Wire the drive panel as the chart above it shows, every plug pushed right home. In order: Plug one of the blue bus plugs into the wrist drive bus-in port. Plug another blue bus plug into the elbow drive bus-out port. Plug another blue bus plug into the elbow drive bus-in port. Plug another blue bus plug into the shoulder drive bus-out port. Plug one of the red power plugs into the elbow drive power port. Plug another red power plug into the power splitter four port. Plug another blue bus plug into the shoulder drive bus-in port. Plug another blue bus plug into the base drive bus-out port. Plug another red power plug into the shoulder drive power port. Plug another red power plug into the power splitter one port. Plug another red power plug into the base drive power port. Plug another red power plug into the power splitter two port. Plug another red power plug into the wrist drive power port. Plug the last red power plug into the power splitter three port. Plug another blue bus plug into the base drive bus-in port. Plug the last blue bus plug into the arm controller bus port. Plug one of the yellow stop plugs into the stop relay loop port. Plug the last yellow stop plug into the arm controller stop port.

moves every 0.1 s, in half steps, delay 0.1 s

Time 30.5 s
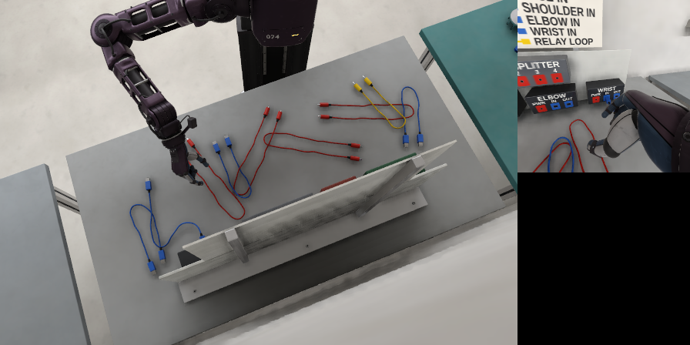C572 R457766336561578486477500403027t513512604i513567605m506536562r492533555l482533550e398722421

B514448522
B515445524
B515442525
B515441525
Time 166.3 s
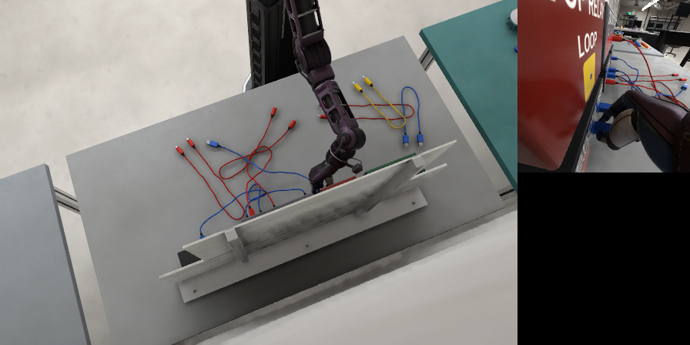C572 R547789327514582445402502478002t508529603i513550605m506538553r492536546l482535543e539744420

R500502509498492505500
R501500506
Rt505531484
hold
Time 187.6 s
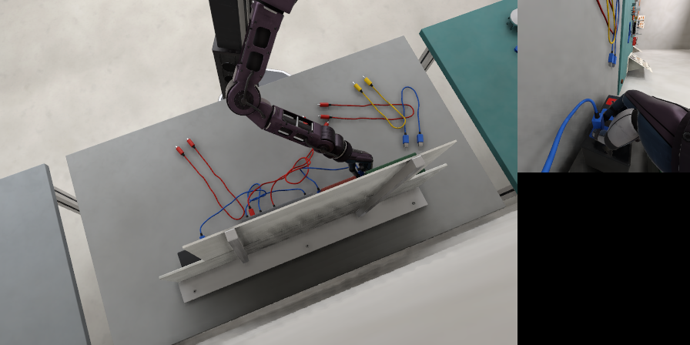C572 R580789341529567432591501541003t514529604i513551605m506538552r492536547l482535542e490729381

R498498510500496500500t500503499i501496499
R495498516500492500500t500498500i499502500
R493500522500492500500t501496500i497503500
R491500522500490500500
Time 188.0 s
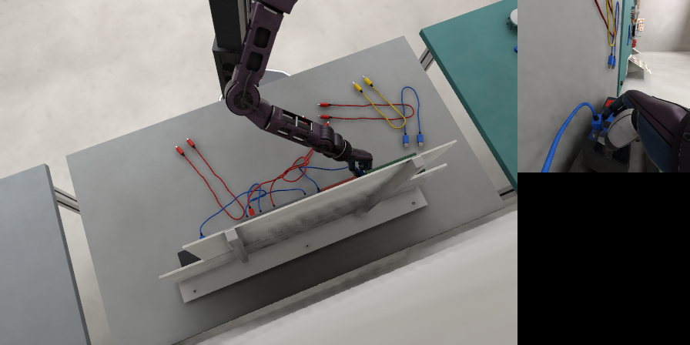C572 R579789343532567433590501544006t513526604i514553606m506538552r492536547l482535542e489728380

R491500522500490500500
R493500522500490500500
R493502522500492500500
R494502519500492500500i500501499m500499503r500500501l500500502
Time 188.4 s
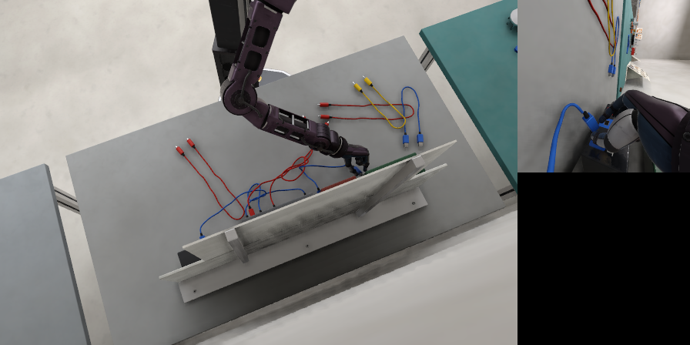C572 R578789347536567435587501549009t514524604i514554606m506538552r492536547l482535542e487725379

Rt499500501i499501500m500499505r500498505l500499503
Ri499501500m499501506r500499504l501498505
R501498502t499499501m499501506r500499503l500499503
Rm500500502r500498503l501498503
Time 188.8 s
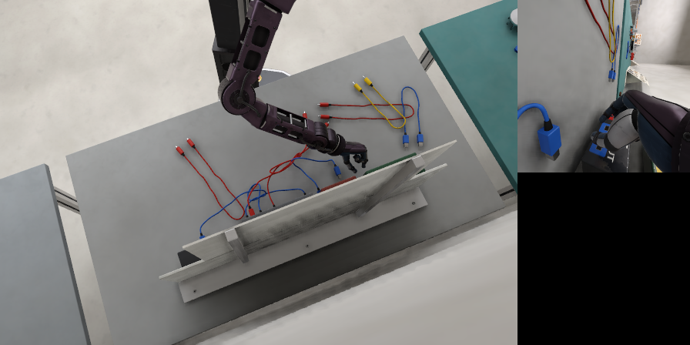C572 R577790349538567436586501552010t513524604i513556606m505537557r492535551l482534546e486724379

Rm500500502r500498503l500499502
Rm500500502l501499502
R501500502
Rr500501501l500500501
R491500505501504502500t500497500i500503500m500500501
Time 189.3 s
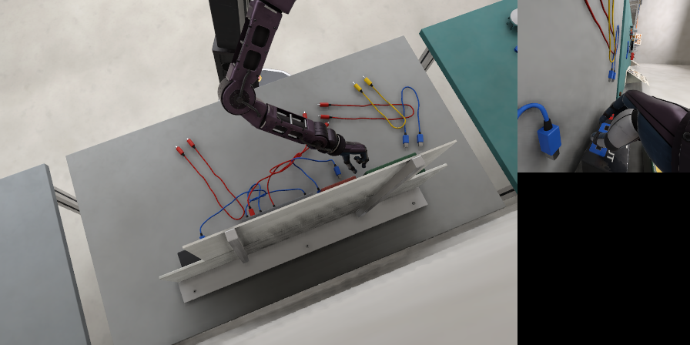C572 R577789349538567436586501552010t513523605i513556606m505537561r492533554l482532549e486724379

R473500505503510501500r500501501
R458500506503516501500t500497500l500501501
R452500507503520501500m500499501r500500501
R451504505503520501500
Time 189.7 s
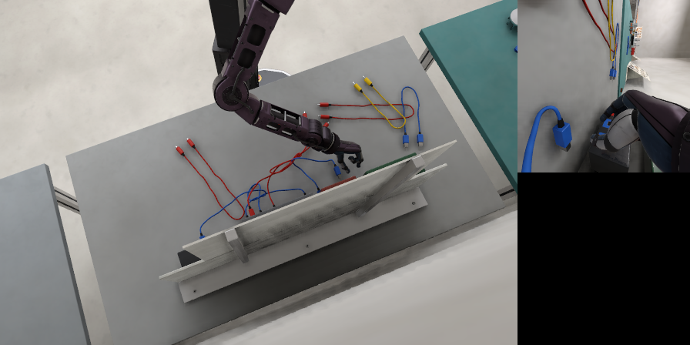C572 R570790350531569435590501544015t513520605i513558606m505537562r492534555l482533550e480727385

R453508501503520501500
R454510499503518501500
R456510498503518501500
R465508498501516502500
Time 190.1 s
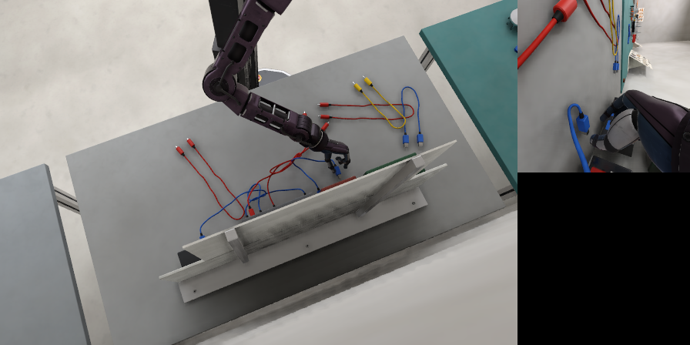C572 R560791349522571433595500532015t513520605i513558606m505536562r492533555l482533550e474730394

R482506500
hold
hold
hold
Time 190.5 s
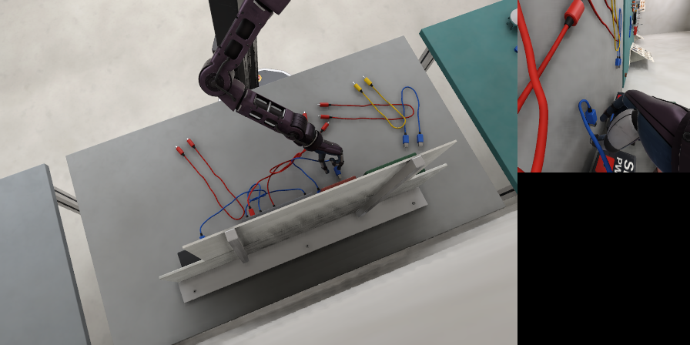C572 R557792349519571432596501528015t513520605i513558606m505536562r492533555l482533550e473731396

R504506503
R505510502
R505514502
R504512503
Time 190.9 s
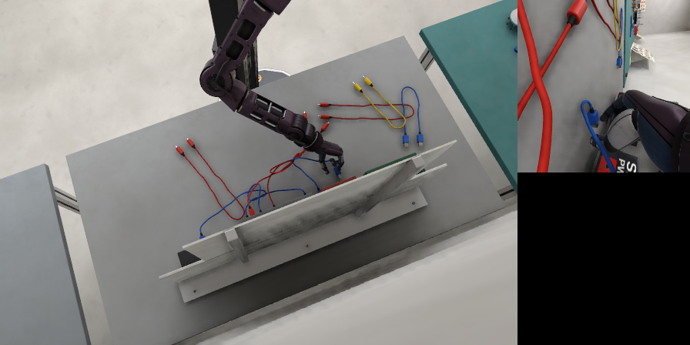C572 R558794349519571432596501528015t513520605i513558606m505536562r492533555l482533550e474732397

R504508503
R506504504
R512504505i500501500
R514502506
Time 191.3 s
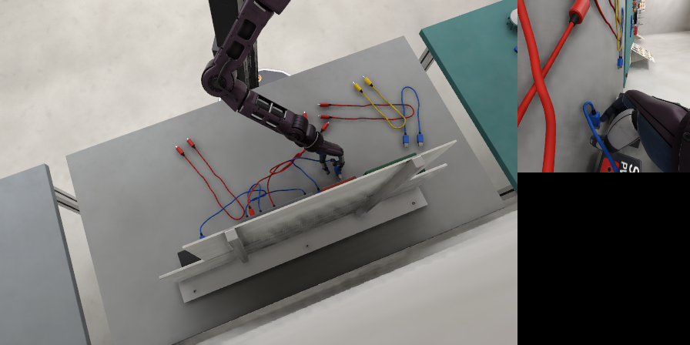C572 R559795350520570432596500528014t513520605i512558605m505536562r492533555l482533550e475733397

R516502505
R516502505
R517502507
R517500507
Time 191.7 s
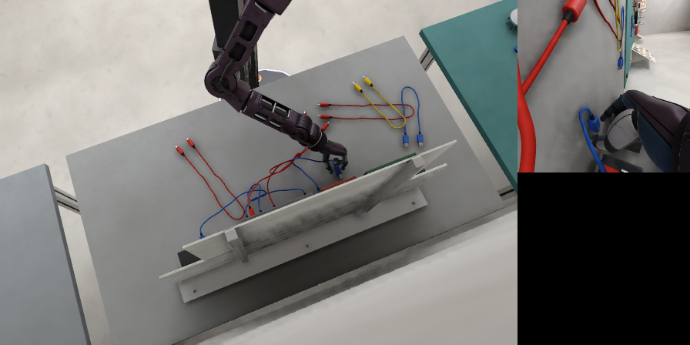C572 R562795350519571432596501528015t513520605i512559605m505536562r492533555l482533550e477735397

R517498507
R514498506
R513492504
R511484503e501502502
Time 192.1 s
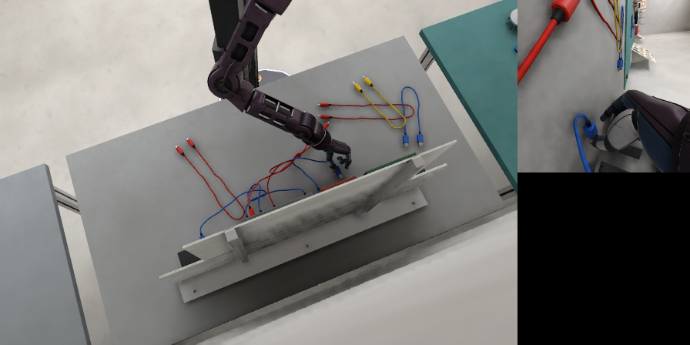C572 R565795351519571432596501528015t513520605i512559605m505536562r492533555l482533550e478737398

R508478503e498498501
R505476504e495494498
R505484504e495494496
R504492503e498498496
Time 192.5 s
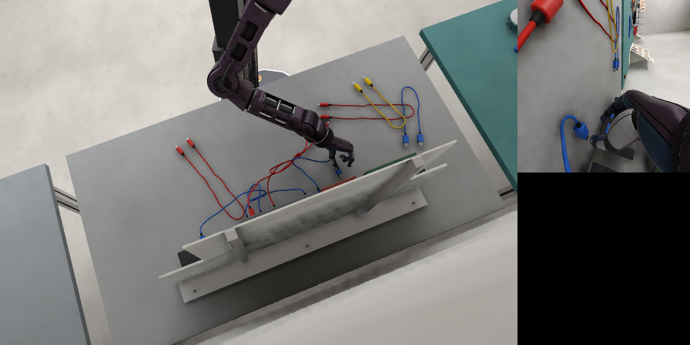C572 R565791352519571432596501528015t513520605i512559605m505536562r492533555l482533550e478736398

Re499498498
hold
hold
R505510502
R511522503
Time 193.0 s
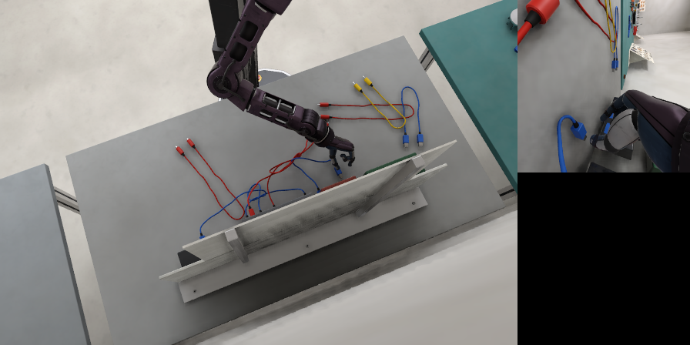C572 R566791352519571432596501528015t513520605i512559605m505536562r492533555l482533550e478736398

R511524503
R504520503
R498512501
R495508498
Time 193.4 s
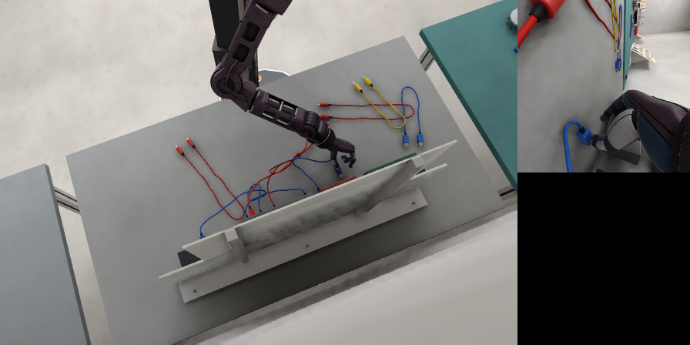C572 R567795352519571432596501528015t511520605i512559605m505536562r492533556l482533550e480738398

R491506496
R488504495502500499500t503499500
R487504496t504498500
R487502496t505499500
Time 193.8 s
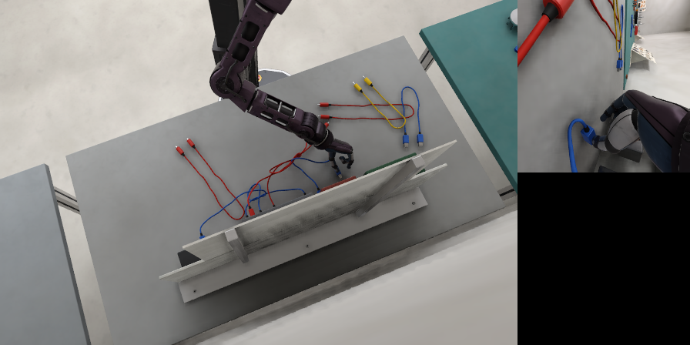C572 R565795351520571432596500528015t510520604i512559605m505536562r492533556l482533550e479737398

R487502496
R487502496t504500501
R487500496t503500501
R487498496t500501500
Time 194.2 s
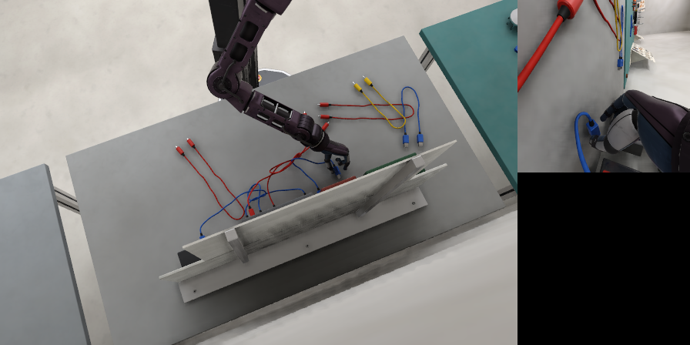C572 R562796350520571432596500528016t514519605i512559605m505536562r492533555l482533550e477735397

R489492497t498501500
R492482497500498500500
R491474500500490500500
R490472503500482500500
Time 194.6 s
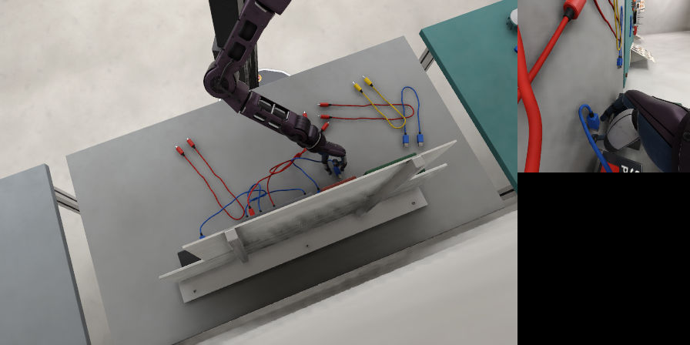C572 R560794349520571432596500528015t513520605i512559605m505536562r492533555l482533550e475733396

R495482503500484500500
hold
hold
hold
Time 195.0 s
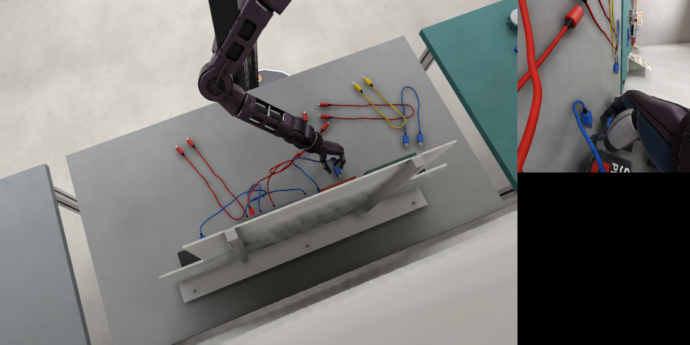C572 R559791349526571435593499537015t513520605i512559605m505536562r492533556l482533550e473725389

R510504506494502514500t500505500i500495500
R518510509489502526500t500509498i501491498m500500499r500500499l500500499
R524512512486502534500t500504500i500496500m500501500r500501500l500499500e531544518
R524512512485502537500t501511497i502490497m500500499r500500499l500500499
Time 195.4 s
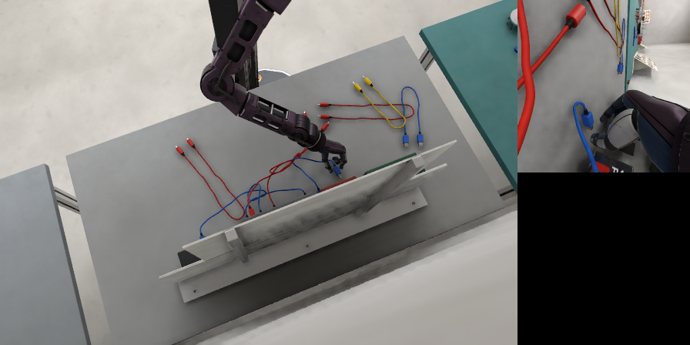C572 R560792350518570431593512536006t513525604i513553605m505536562r492534555l482533550e476730392

R524512512485502537500t500498501i500502501m500500501r500500501l501500500
R522510511485502532500
R515506508490502521500
hold
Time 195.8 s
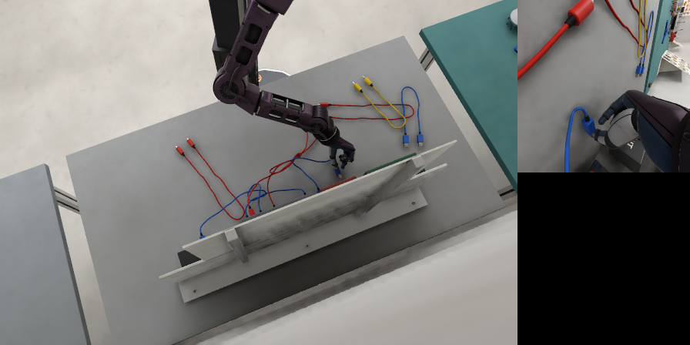C572 R564794352502566425588534533005t513527604i514552605m505536562r492534556l482533550e483736393

Ri499500500
hold
hold
R502506504499500507500
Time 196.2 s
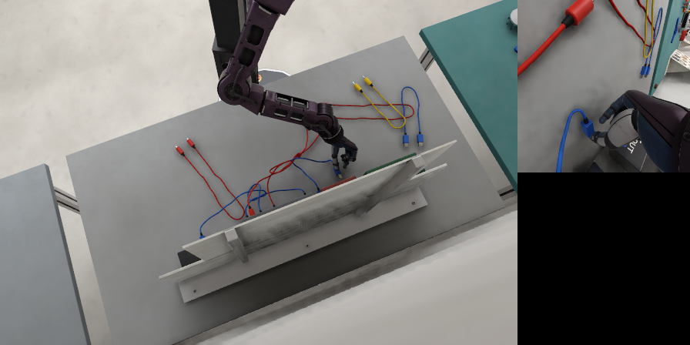C572 R564794352500565424587538532008t513524605i513554605m505536563r492534556l483533550e484737393

R500512504499500512500
R502514504497500513500
R502512504496500509500
R498506501496500506500
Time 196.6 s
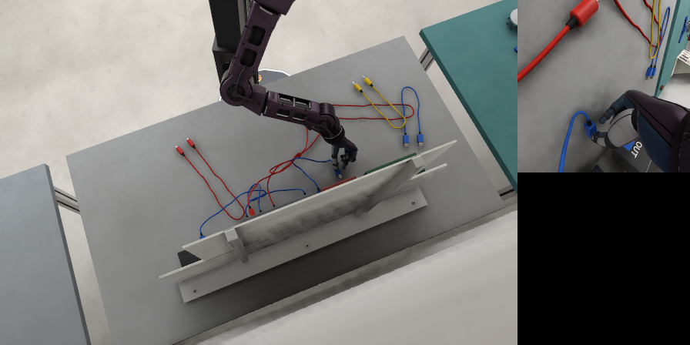C572 R564796352495564423584544531008t513524605i513554605m505536563r492534556l483533550e487738393

R493504499498500505500
R490502498
R490502498499500503500t501501499
R489500497
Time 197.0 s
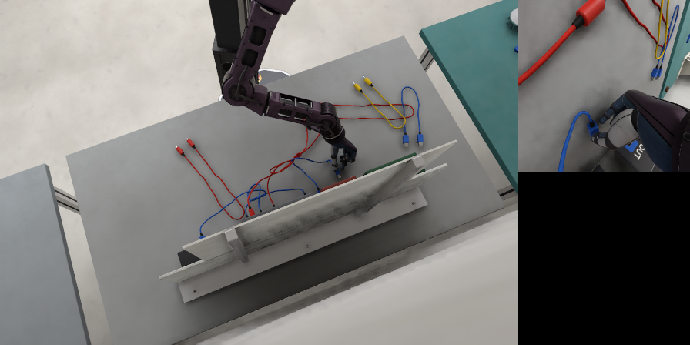C572 R563797352493563423583547531009t511524605i513554605m505536563r492534556l483533550e486738392

R491500496501500497500
R492500497502500495500t502501500
R492500497502500495500
R493500499502500495500
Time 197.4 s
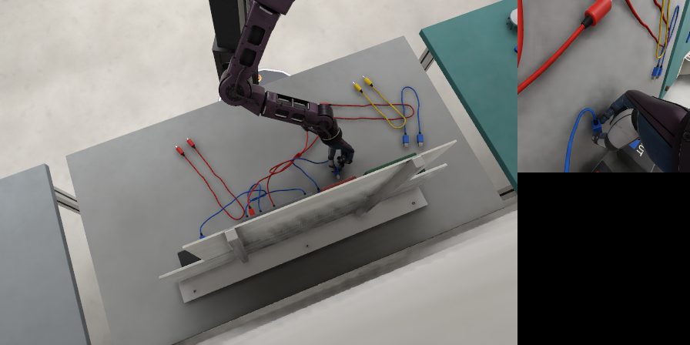C572 R561797351494563423584545531007t512525604i513554605m505536563r492534556l483533550e485737392

hold
R501500502
hold
hold
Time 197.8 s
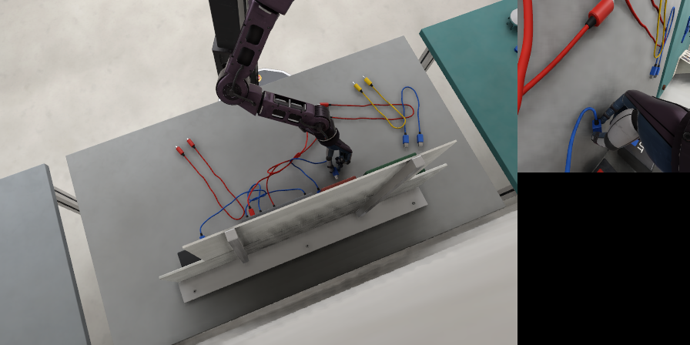C572 R560797351496564423585543531008t513525604i513554605m505536563r492534556l483533550e483736393

hold
R500502500501500497500
R497502499503500492500
R495502498504500487500i500501500
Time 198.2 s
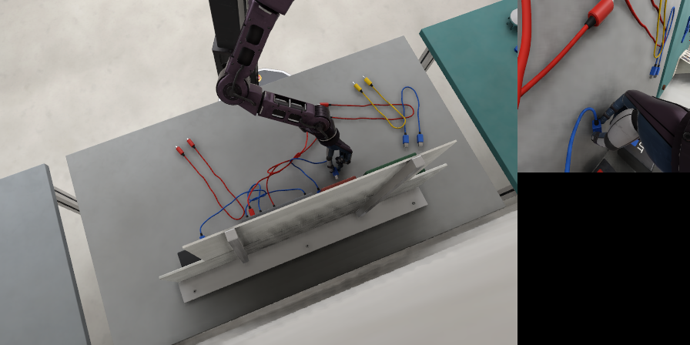C572 R560797351496564423585542531008t513524604i513554605m505536563r492534556l483533550e483736393

R493504499507500483500t500501500
R492504497509500478500
R492504497510500475500
R492506497510500475500
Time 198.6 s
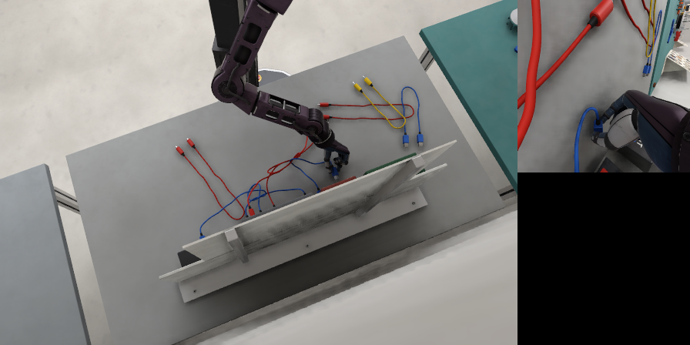C572 R559798350506568427590529533008t513525604i513554605m505537563r492534556l483533550e479734394

R493506499511500474500
R493506499510502475500
R495504498509502478500
R495504498506500486500i500499500
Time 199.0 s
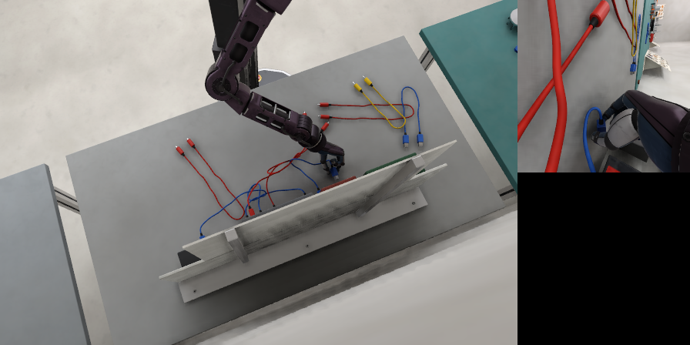C572 R558798350516570431593512534008t513525604i512555605m505537563r492534556l483533550e476732394

hold
R500502500500500500500t500499500
Ri501498500
hold
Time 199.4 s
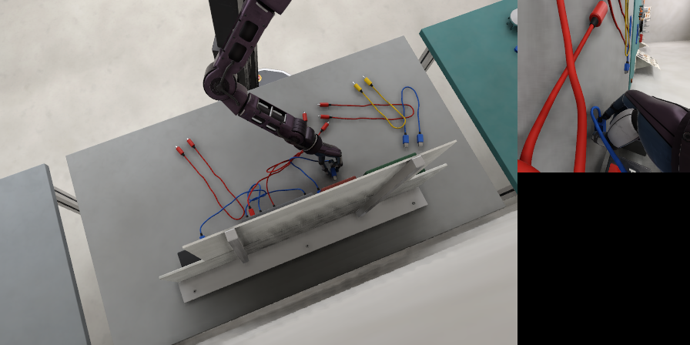C572 R558798350521571432594505534008t513525604i512555606m505537563r492534556l483533550e475731393

R503502501501506497500t500505500i501494500
R507504501502516495500t500505500i501494500
R509504500504518494500i501493500
Rt500501500i500497499
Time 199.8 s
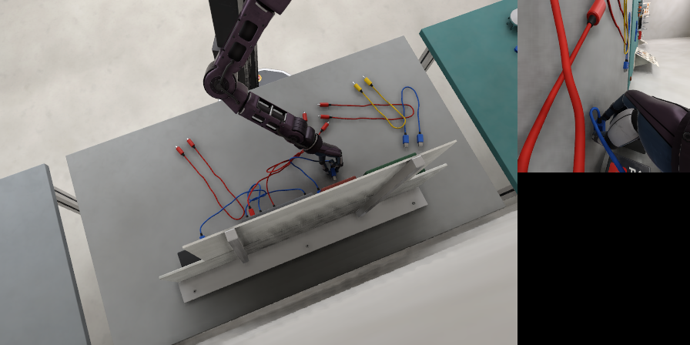C572 R558798350519571432596502528004t513527605i513551606m505537563r492534556l483533550e476735398

Rt501510497i501491497m500500499r500500499
Rt502520493i503483493m500500497r500500497l500500498
Rt503525489i504477489
Rm500500497l500500498
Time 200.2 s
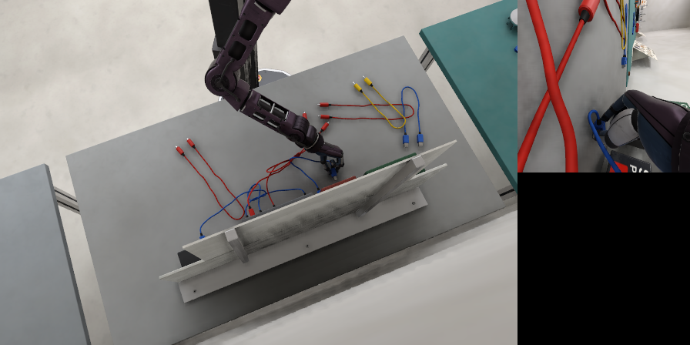C572 R559798350518571432597501526002t512528604i513550606m505537562r492534555l483533549e476736399

Ri505476489m500500497r500500498l500500498
Rr500500498
R501504502t504524490i504475488m500500497r500500498l500500498
R505494502500502500500t505525489i505474487r500500498
